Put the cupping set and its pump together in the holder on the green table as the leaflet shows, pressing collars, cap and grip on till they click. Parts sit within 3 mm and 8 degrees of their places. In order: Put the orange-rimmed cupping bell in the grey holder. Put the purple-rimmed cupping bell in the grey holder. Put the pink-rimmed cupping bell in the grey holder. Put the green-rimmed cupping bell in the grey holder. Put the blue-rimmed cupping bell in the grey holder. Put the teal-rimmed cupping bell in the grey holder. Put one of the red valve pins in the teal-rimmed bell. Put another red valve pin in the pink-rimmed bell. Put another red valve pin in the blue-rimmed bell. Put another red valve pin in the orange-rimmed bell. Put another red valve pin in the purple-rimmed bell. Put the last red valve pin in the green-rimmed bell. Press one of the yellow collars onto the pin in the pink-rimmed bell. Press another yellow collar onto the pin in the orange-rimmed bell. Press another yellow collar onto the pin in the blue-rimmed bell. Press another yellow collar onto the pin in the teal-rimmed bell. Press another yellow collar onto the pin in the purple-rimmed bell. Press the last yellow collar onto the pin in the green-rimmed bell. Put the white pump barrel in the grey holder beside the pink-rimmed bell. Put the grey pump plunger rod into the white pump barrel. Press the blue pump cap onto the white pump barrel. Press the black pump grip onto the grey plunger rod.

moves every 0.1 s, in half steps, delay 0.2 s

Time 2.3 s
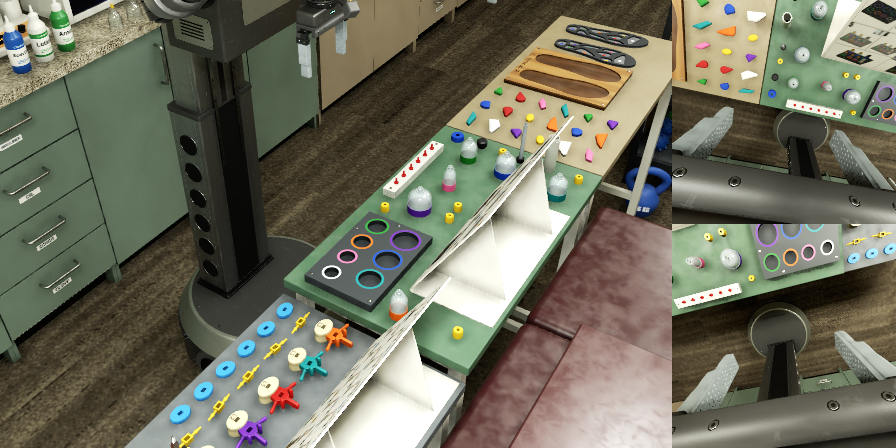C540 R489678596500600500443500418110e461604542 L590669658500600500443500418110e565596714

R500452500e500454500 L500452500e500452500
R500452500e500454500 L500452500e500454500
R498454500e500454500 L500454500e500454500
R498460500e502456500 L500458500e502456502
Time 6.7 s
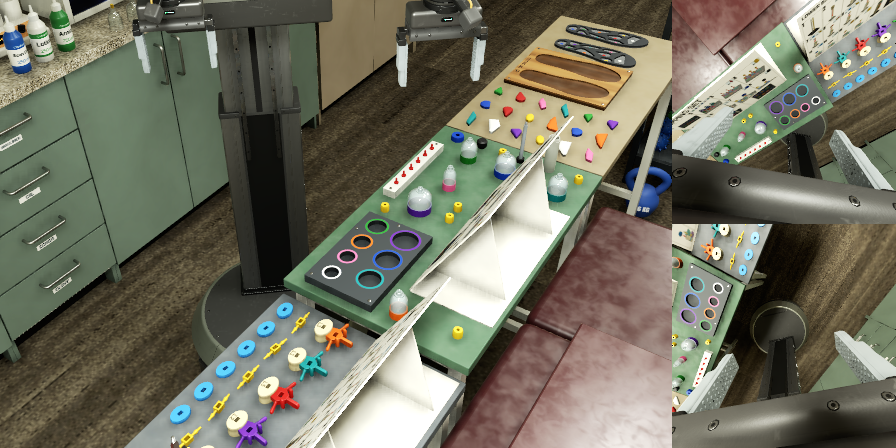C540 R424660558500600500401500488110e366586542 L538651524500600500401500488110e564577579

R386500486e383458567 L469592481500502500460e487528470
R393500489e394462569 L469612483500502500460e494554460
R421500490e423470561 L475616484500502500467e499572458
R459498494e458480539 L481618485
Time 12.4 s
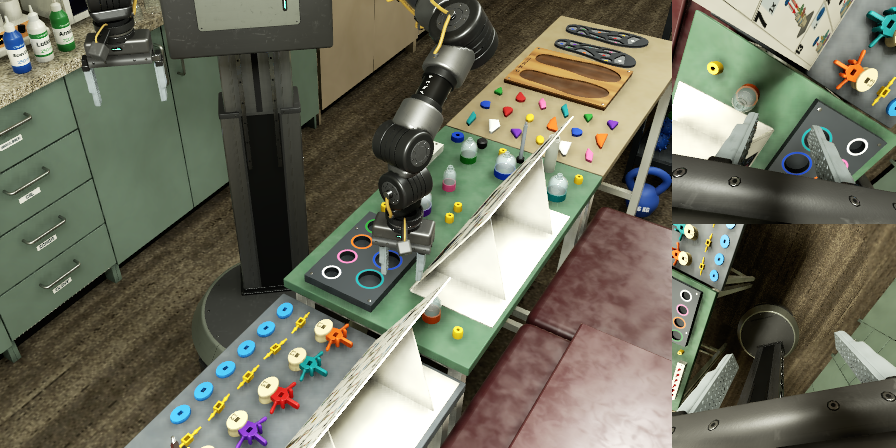C540 R399675555500600500401500488110e339590559 L527752515500600501405500530057e552646557

L569542491517518493500e463558494
L543542493512512496500
L520528497
hold
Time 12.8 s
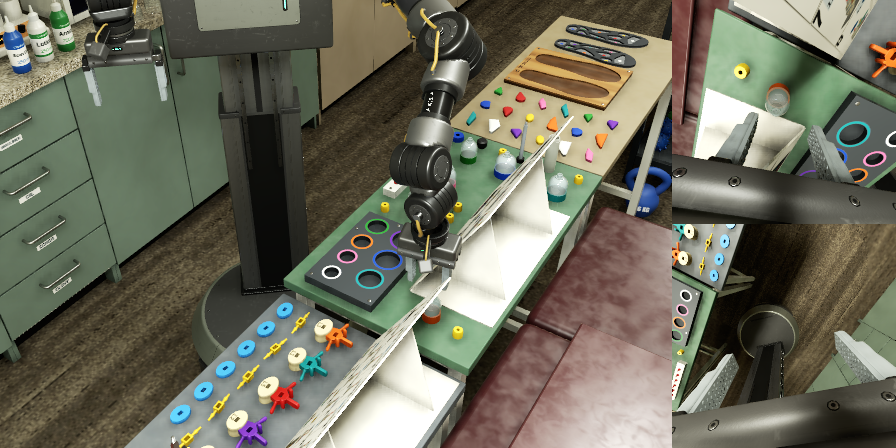C540 R400675555500600500401500488110e339590559 L539757513504599512409499541057e548652556

hold
hold
hold
L502522502500500498490
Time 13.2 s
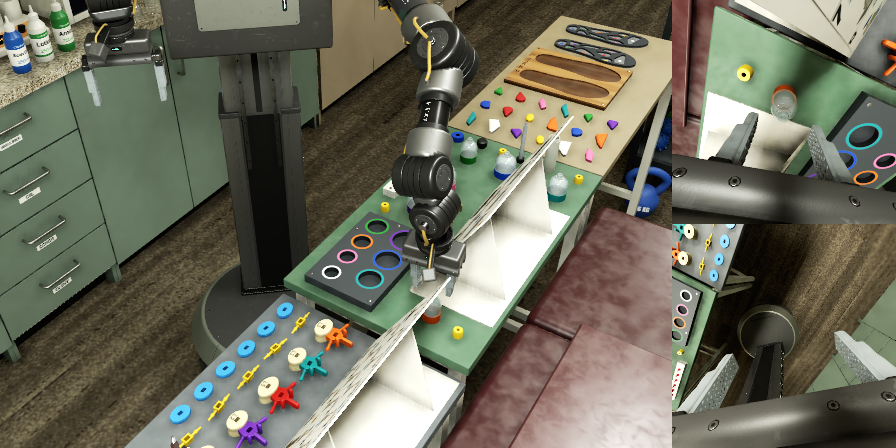C540 R399675555500600500401500488110e339590559 L541759513505599513409499542057e544656555

L503542504e484542502
L503562506500500500500
L500566502
L500564500
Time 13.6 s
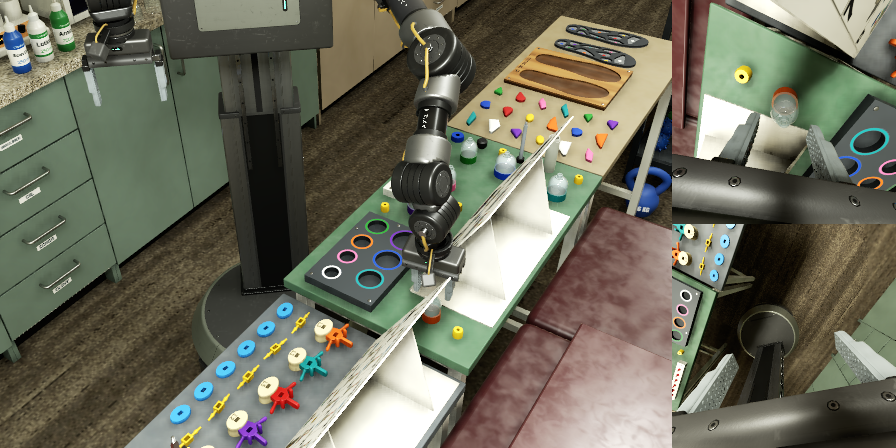C540 R399675555500600500401500488110e339590559 L541764513506599513409500542047e543659555

L500554498
L500536498
L500518500
hold
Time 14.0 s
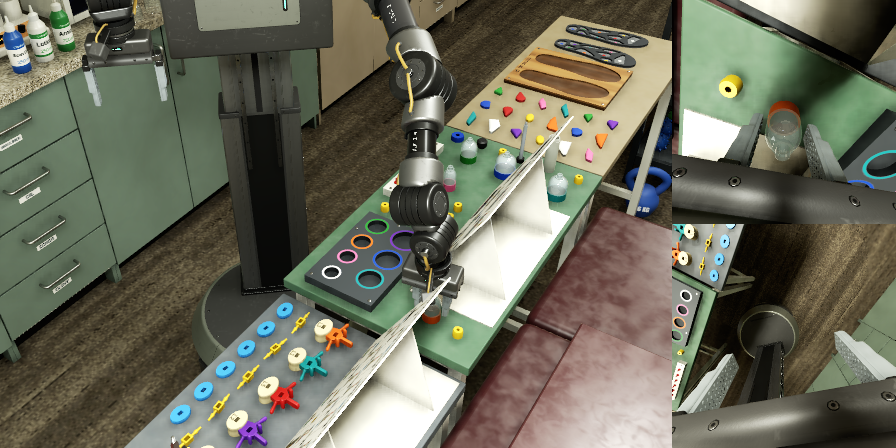C540 R399675555500600500401500488110e339590559 L542775513505599513409499542047e535670556

hold
hold
L500500500500500500479
L500500500
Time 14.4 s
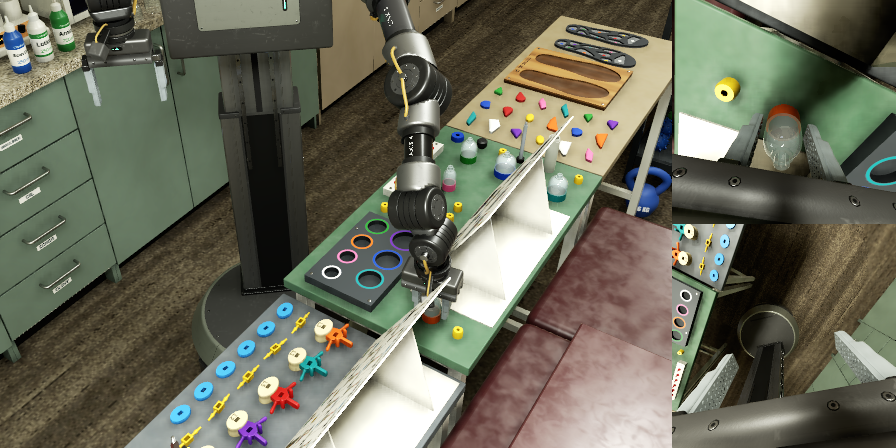C540 R399675555500600500401500488110e339590559 L541776513505599513409500542047e533673557

hold
hold
L500496502
L498472502
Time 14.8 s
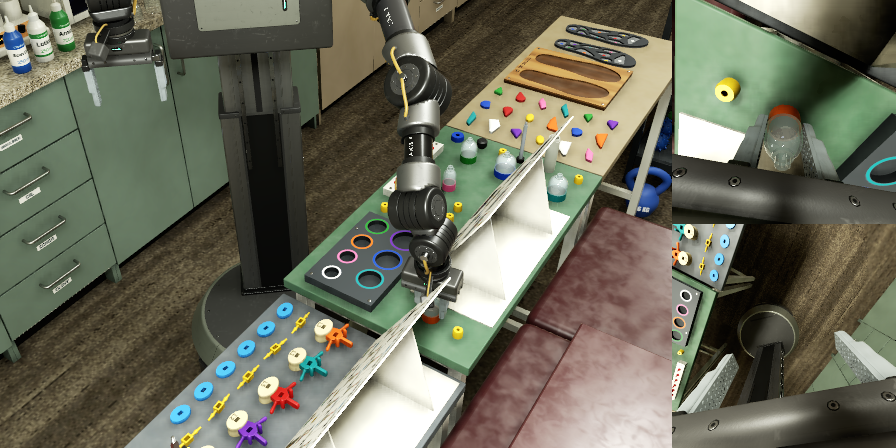C540 R399675555500600500401500488110e339590559 L541776513505599513409500542036e533673557

L489448506
L460444527500504500500
L430460556500508500500
L416476584500510500500e561464513
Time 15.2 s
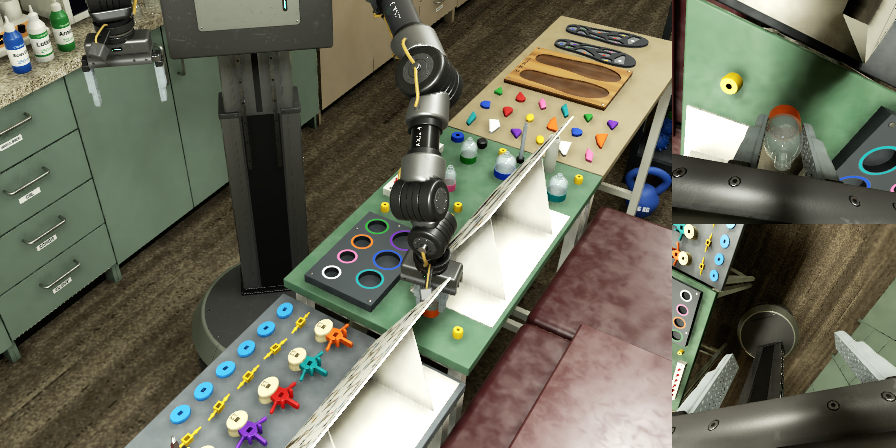C540 R399675555500600500401500488110e339590559 L539770515506599512409500542036e541665556

L423486601500510500500
L433492614502510502500
L439494617502510502500
L443494616502510502500
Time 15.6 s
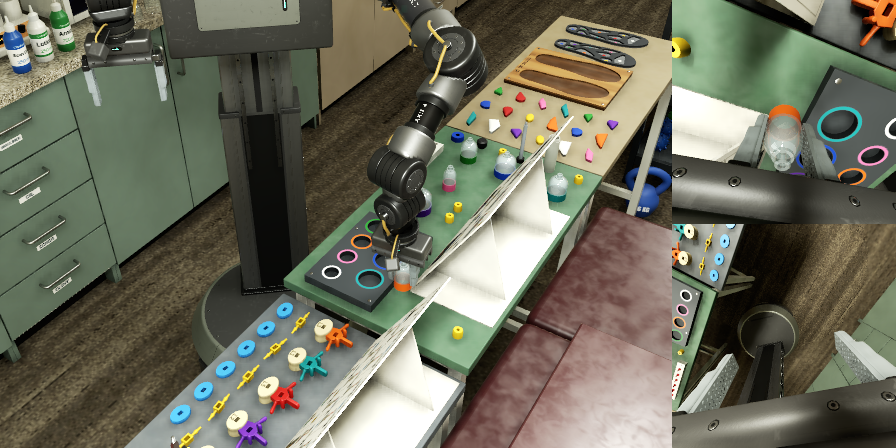C540 R399675555500600500401500488110e339590559 L526766529507599511412501547036e550660558

L444496618502510500500e511508508
L442496621502510500500e503510504
L443498616502510500500e489514498
L456508592502508500500e486528500
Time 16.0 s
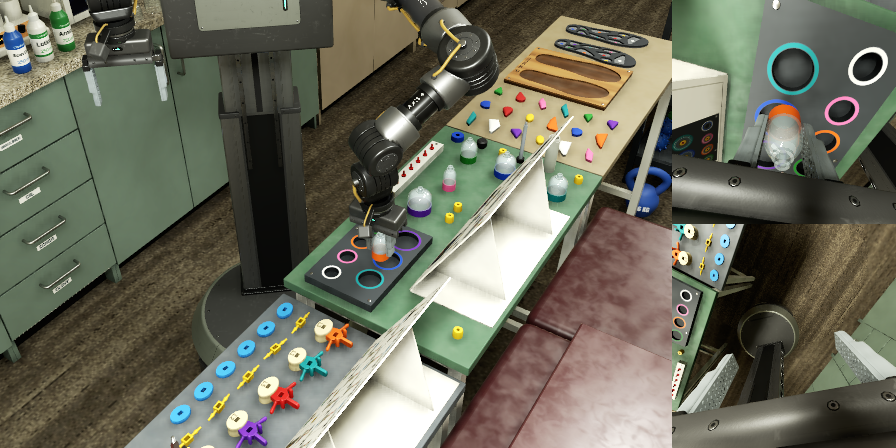C540 R400675555500600500401500488110e339590559 L515765551507599511415500553036e556661562

L471520561e484530501
L485520531
hold
L498502502
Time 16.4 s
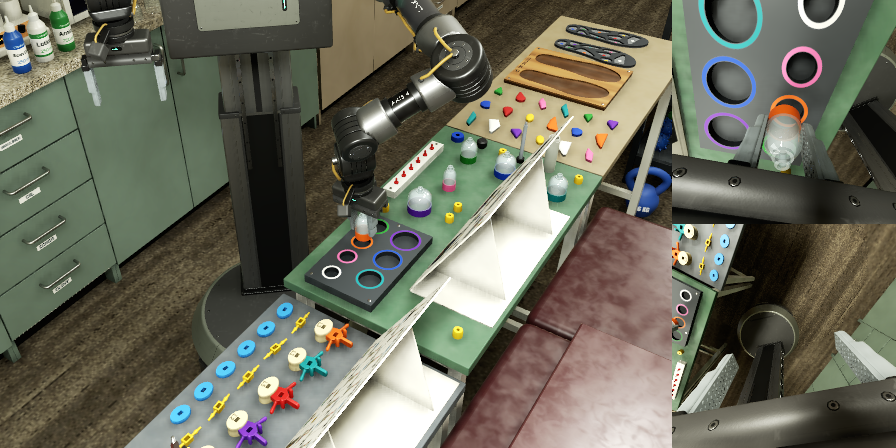C540 R399675555500600500401500488110e339590559 L508767567508599511418500557036e554666562

hold
hold
L500512500
L500524500
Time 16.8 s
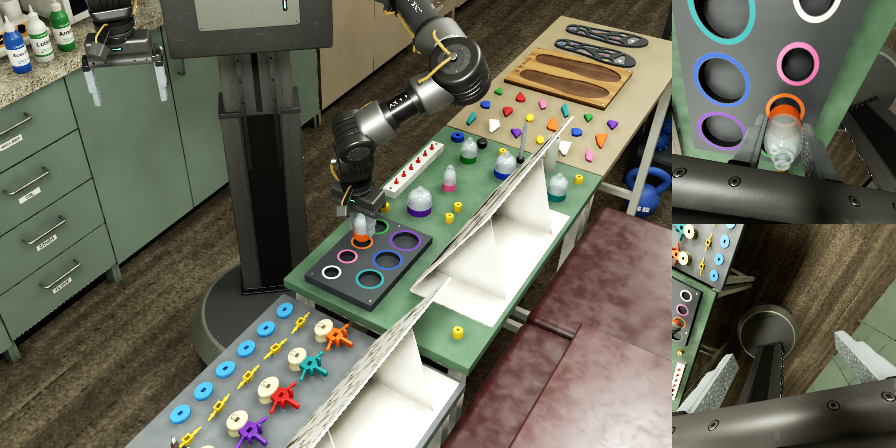C540 R399675555500600500401500488110e339590559 L507768568508599512418500557036e553667562

L500530500500502500500
L500524500
L500518500
L500516500
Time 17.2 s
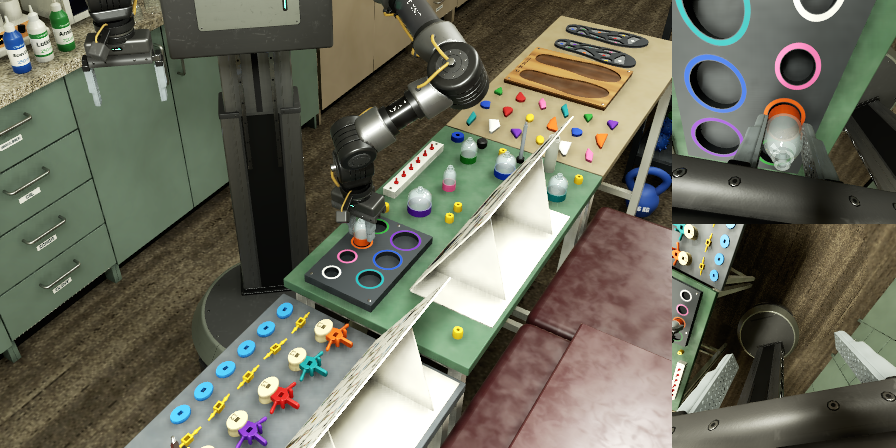C540 R399675555500600500401500488110e339590559 L507772568508599512418500557036e552670563

L500510500
L500506500
hold
hold
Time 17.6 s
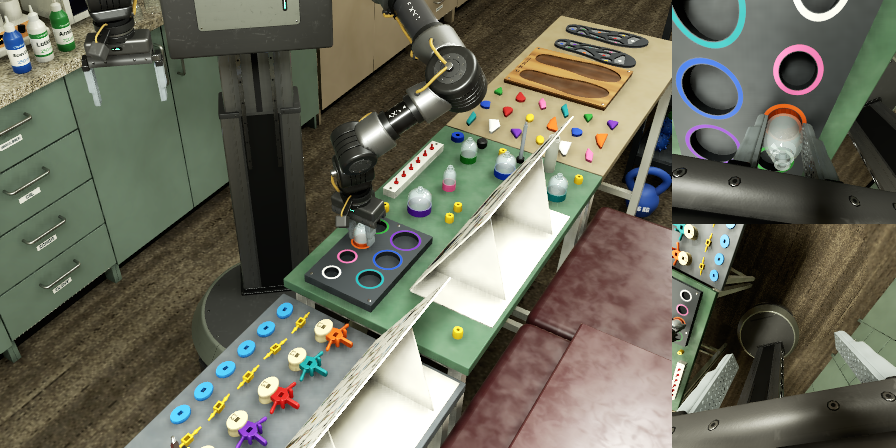C540 R399675555500600500401500488110e339590559 L507774568508599511418500557036e552672563

L500500500500500500514
L500500500500500500511
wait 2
L500490500
L500470500
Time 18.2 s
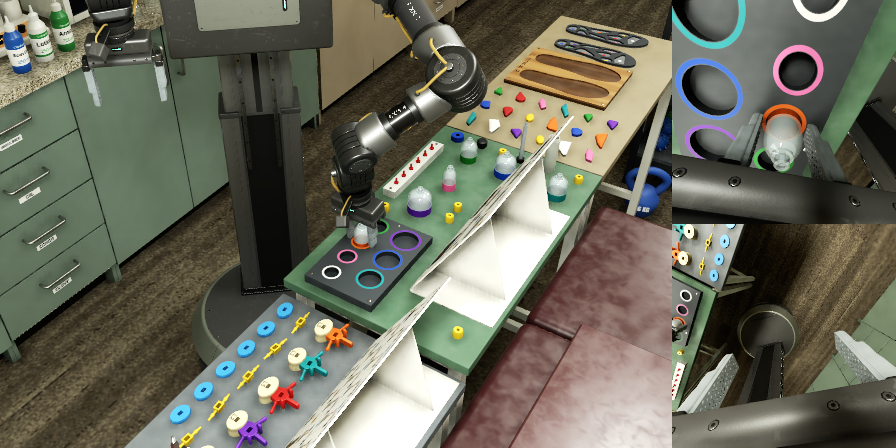C540 R399675555500600500401500488110e339590559 L507774568508599511418500557047e552672563

L505452505
L514442514498500502500
L536450533496500503529e549462515
L557462554494500503500
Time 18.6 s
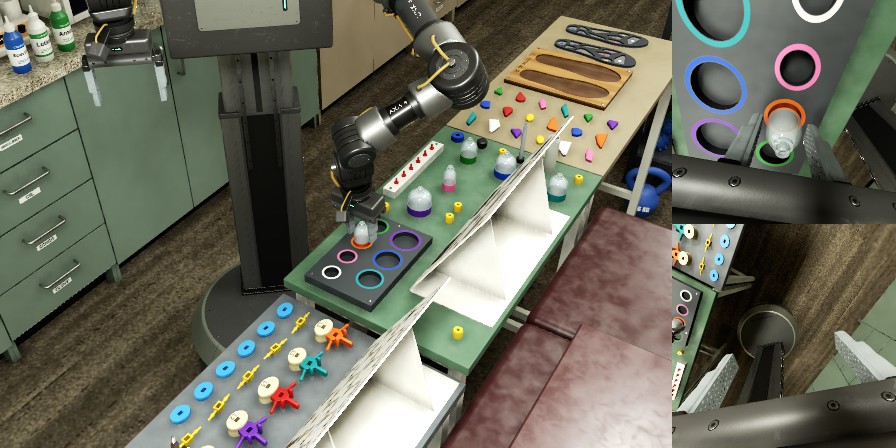C540 R399675555500600500401500488110e339590559 L508768568508599511418500557047e555667563

L574476573495500505500
L582480580493500505500
L584482580493500505500
L581482578493500505500
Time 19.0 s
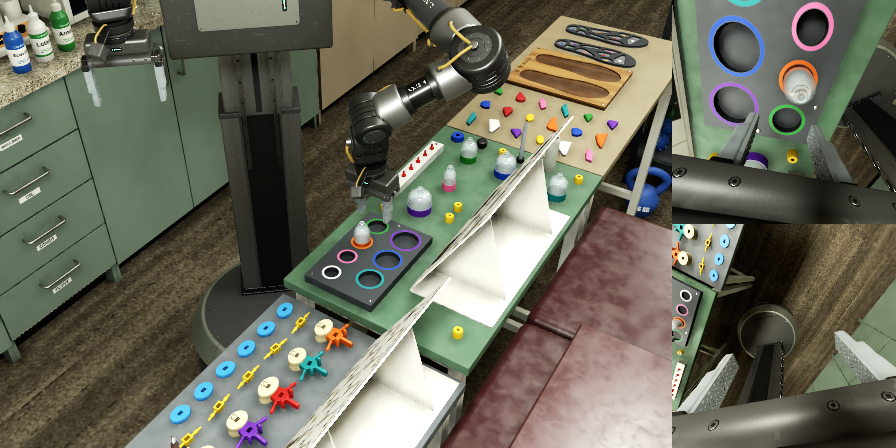C540 R399676555500600500401500488110e339590559 L516762576506600508418500557063e565663568

L579482579493500505500
L577484579493500505500
L569492568495500505500
L550510549496500503500
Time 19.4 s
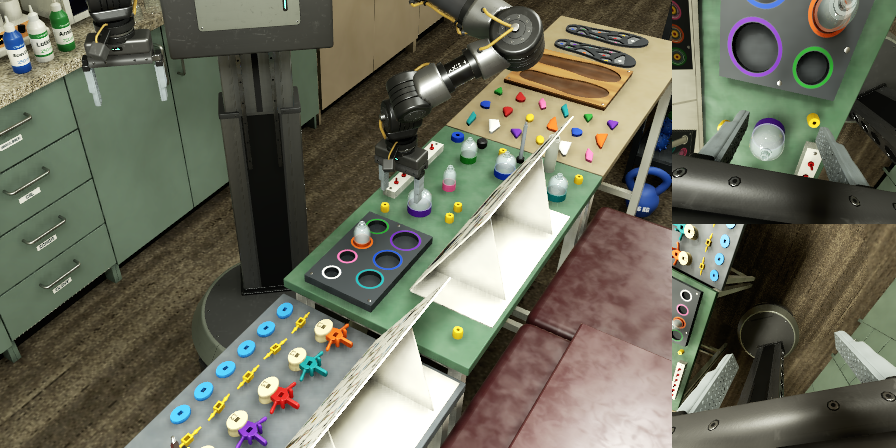C540 R399675555500600500401500488110e339590559 L532758591502600503418500557076e585661586

L530516526
L512512510
hold
hold
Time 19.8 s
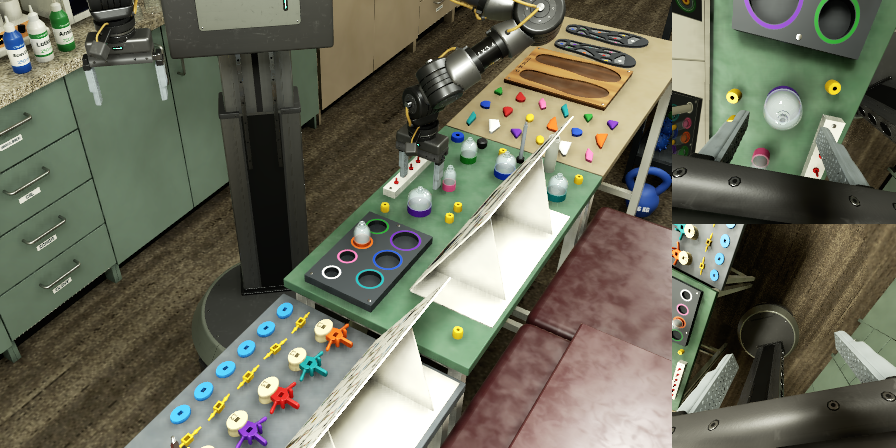C540 R400675556500600500401500488110e339590559 L542759601500600500418500557076e597660605

hold
L498522500500500500490e499508494
L498542500e493522497
L498562500e492534499
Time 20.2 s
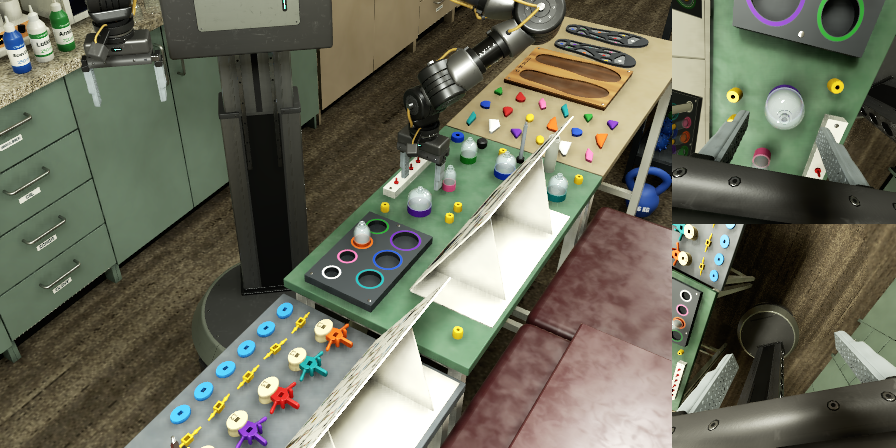C540 R399675555500600500401500488110e339590559 L542759601500600500418500557076e597660606

L498566498e490540504
L498564500e492536503
L498552500498500502500e493528505
L500532500
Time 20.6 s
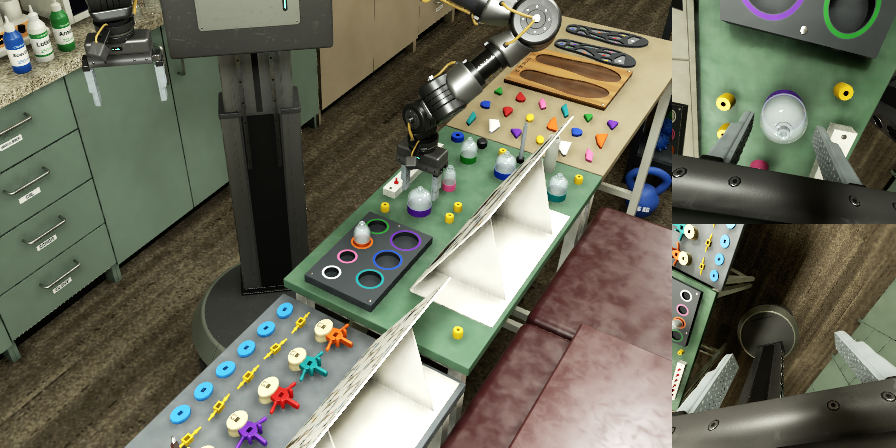C540 R399675555500600500401500488110e339590559 L542769601500600500418500557066e596666606

L502516500
hold
hold
hold
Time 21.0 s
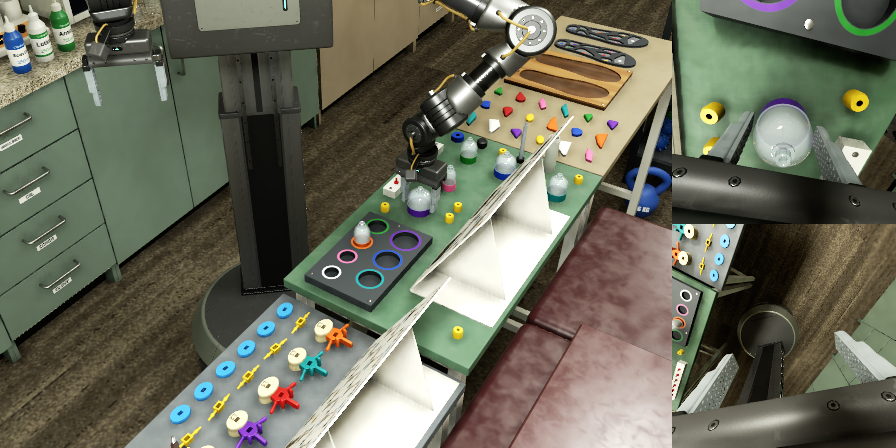C540 R399675555500600500401500488110e339590559 L542777601499600500418500557066e594670606

L498500500500500500479
hold
L500500500
hold
hold
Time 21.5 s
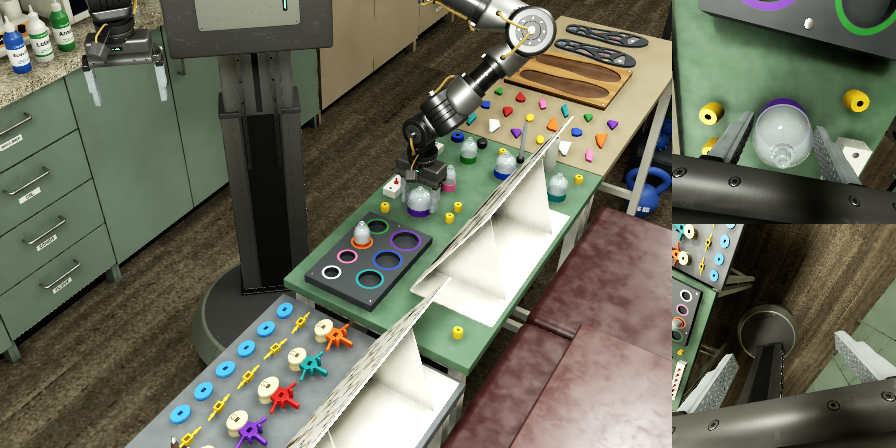C540 R399675555500600500401500488110e339590559 L542777601499600500418500557063e594670606

hold
L500496500
L497476496
L496456486
L487448457
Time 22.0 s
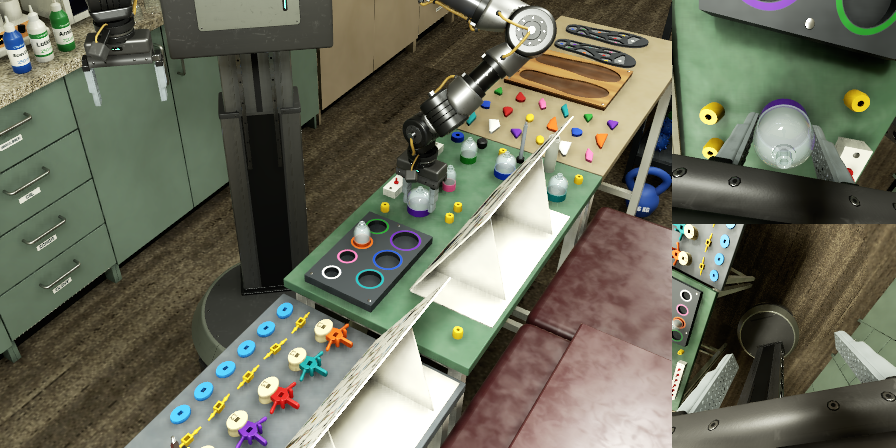C540 R399675555500600500401500488110e339590559 L542777601499600500418500557057e595670607

L476452427
L468466402
L467478392e451482410
L467488392
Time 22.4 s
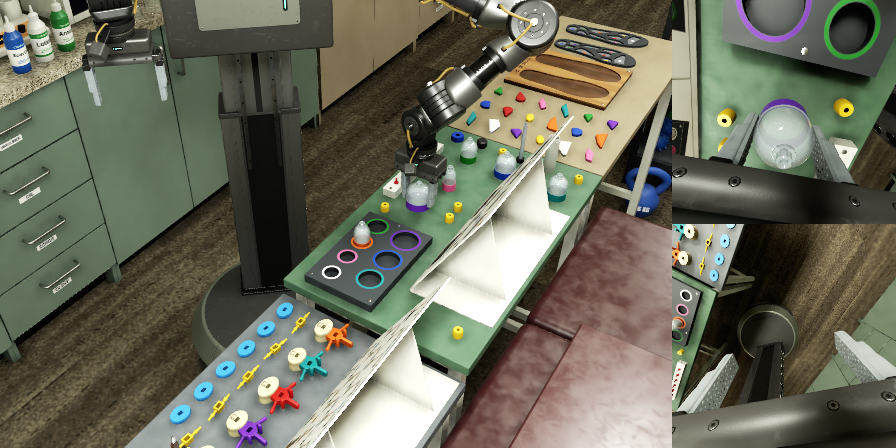C540 R400675556500600500401500488110e339590559 L540768594499600499418500557056e594665601

L468492400
L474504423
L482516448
L492518475
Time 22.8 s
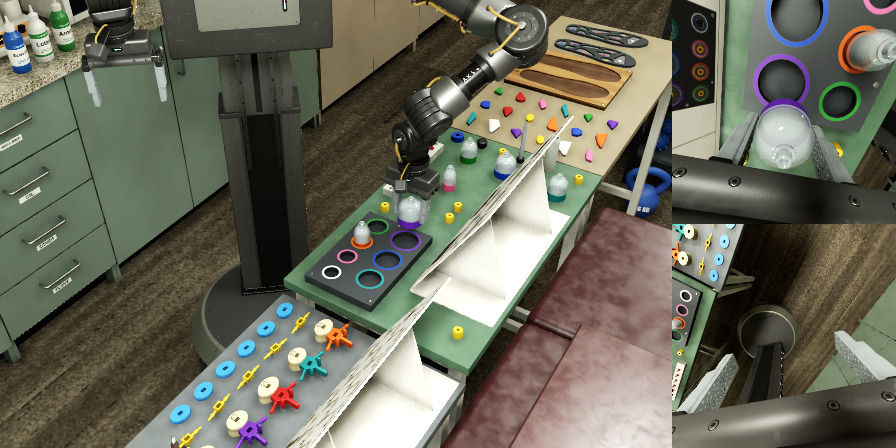C540 R399676555500600500401500488110e339590559 L534765575499600500418499557056e585662586

hold
hold
hold
hold
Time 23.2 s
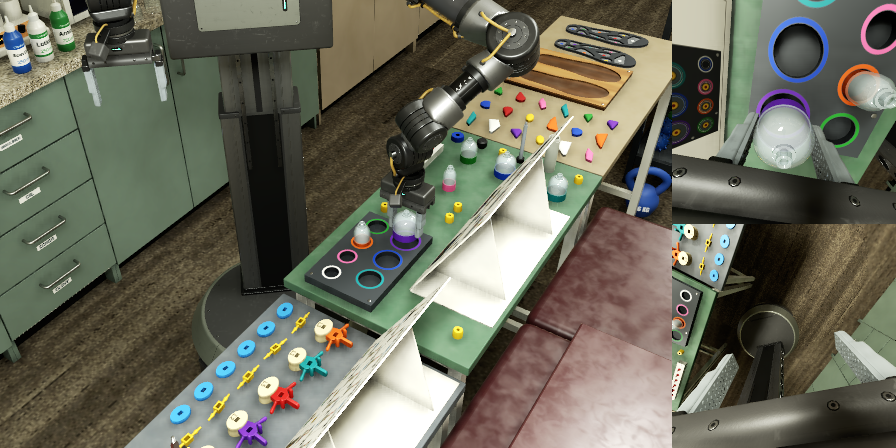C540 R399675555500600500401500488110e339590559 L531768568499600500418499557056e581664582

L500514500
L502528500
L500532500
L500524502
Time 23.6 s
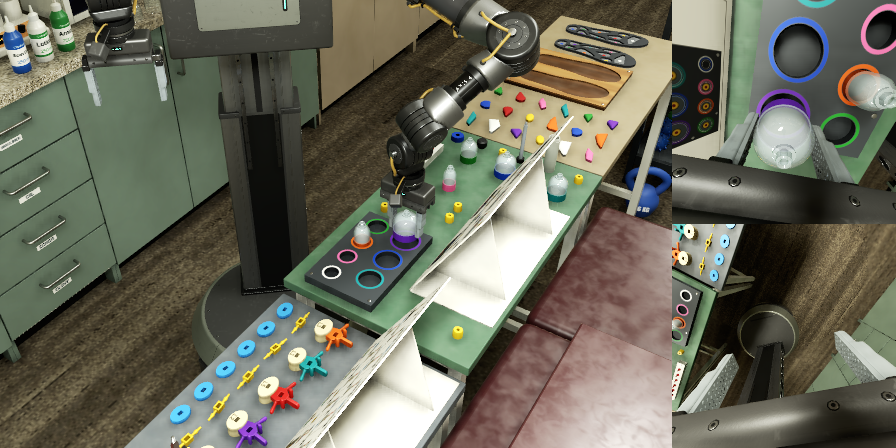C540 R399675555500600500401500488110e339590559 L532768568499600500418500557056e581664582

L500518500
L500518500
L500512500
hold
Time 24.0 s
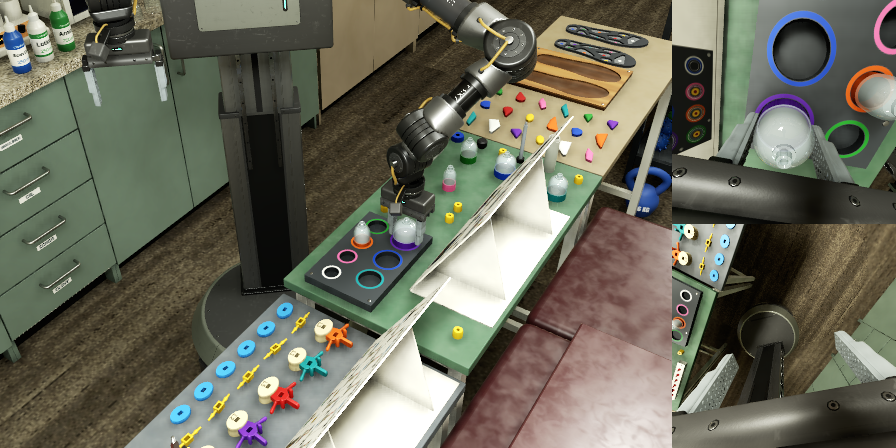C540 R399675555500600500401500488110e339590559 L532773568499600500418500557056e580668583

hold
L500502500500498500514
L500502500500498500511
hold
hold
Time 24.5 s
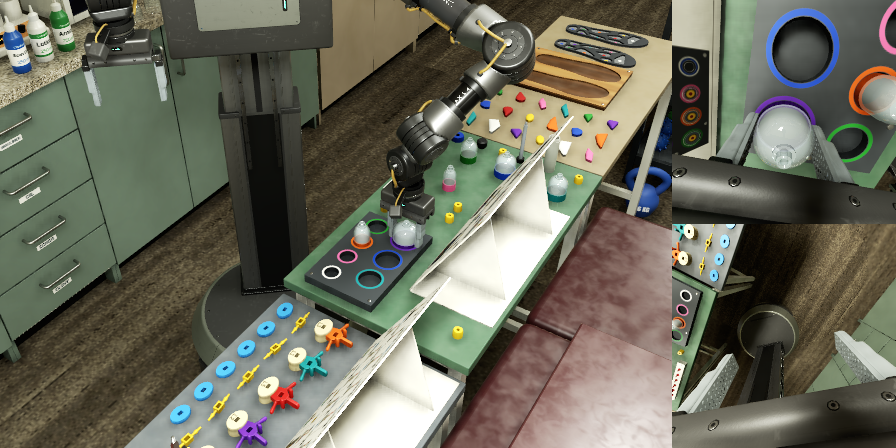C540 R399675555500600500401500488110e339590559 L532775568499600500418500557056e580669583

hold
hold
L500488500
L500468500e505472493
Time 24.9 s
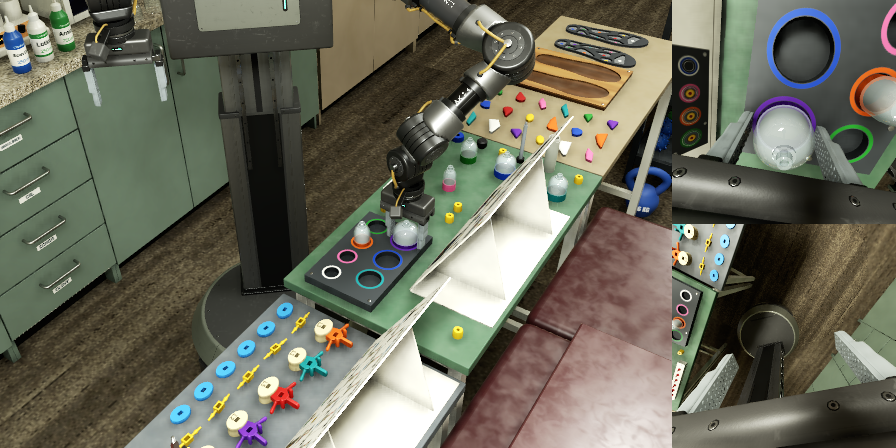C540 R399675555500600500401500488110e339590559 L532775568499600500418500557067e580669583

L503448508e512462498
L512442522
L526450549500500500484
L542466574
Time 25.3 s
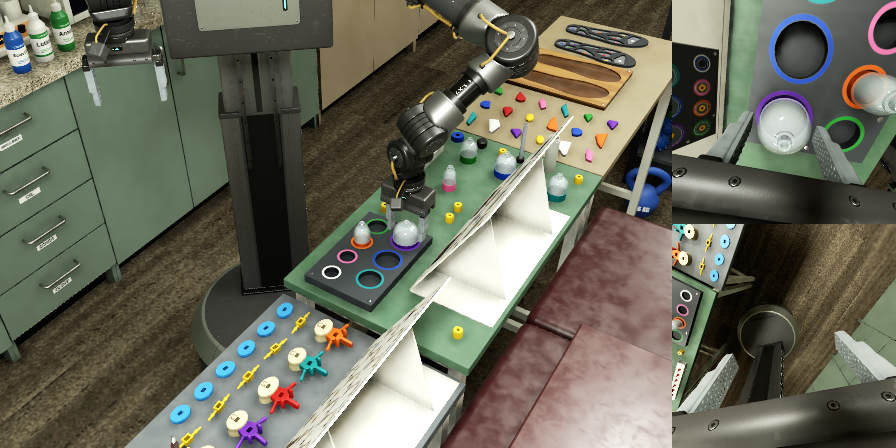C540 R399675555500600500401500488110e339590559 L532769568499600500418500557067e581665582

L553478595
L559484604
L559484604
L557484604
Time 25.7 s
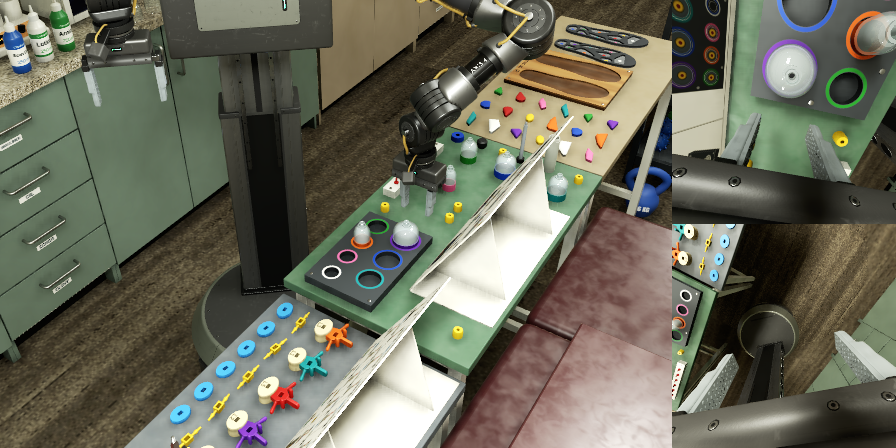C540 R399675555500600500401500488110e339590559 L540762582499600499418500557051e590661593

L555484605
L557482604
L557482602
L557484602
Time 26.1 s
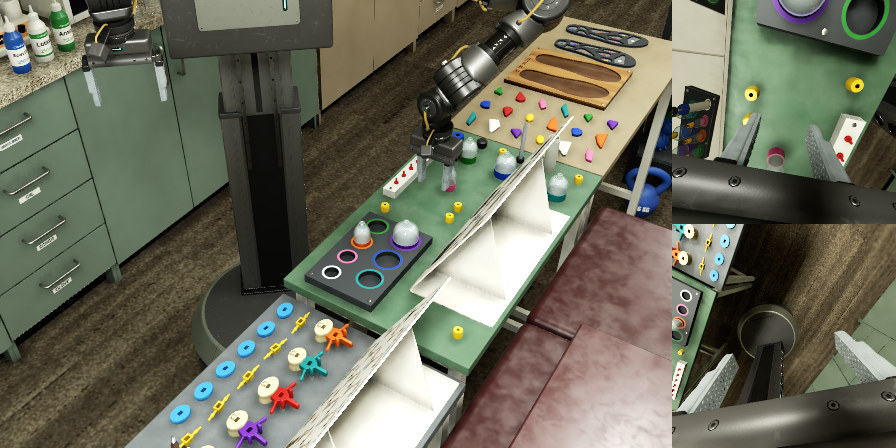C540 R399675555500600500401500488110e339590559 L551759601499600499418500557051e601657614

L548494588
L534510563
L520518535
L510514515502502500500
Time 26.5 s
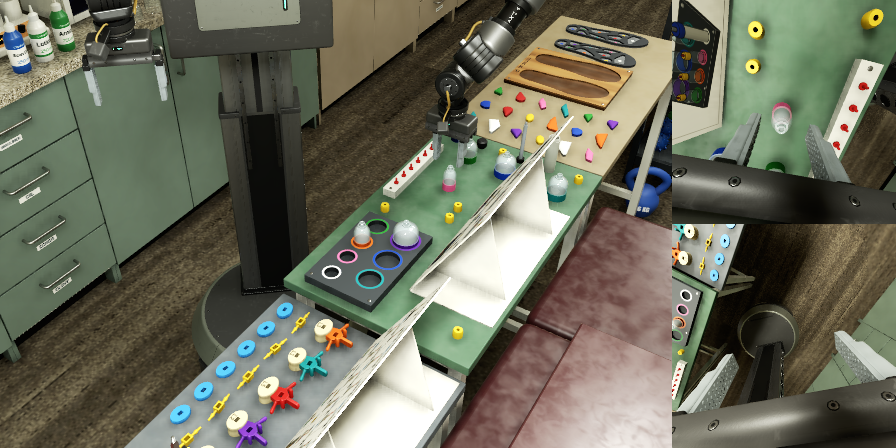C540 R400675555500600500401500488110e339590559 L561757619500600499418500557051e606650640

L505504503
hold
hold
hold
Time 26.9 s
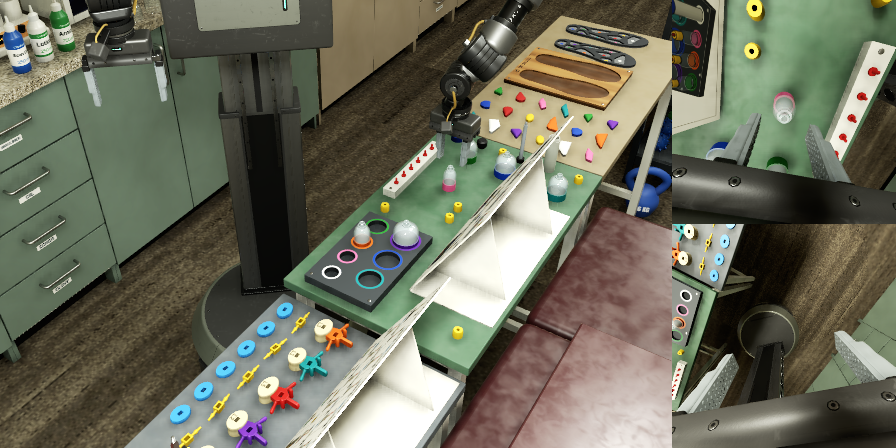C540 R399675555500600500401500488110e339590559 L563759622500600500418500557051e607649645

hold
L497520496500500500490
L497542494
L497562496
